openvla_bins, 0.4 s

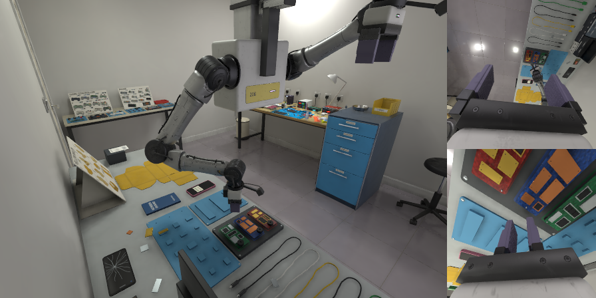R 49 242 890, 3 91 41, -10 41 -91, 21. L 380 -230 536, 2 91 40, -80 26 -54, 94. Base. Camera 1449, -2 -91 -40

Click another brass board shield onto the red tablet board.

77 134 117 130 225 171 57 128 128 128 128 128 128 255 128 128 128
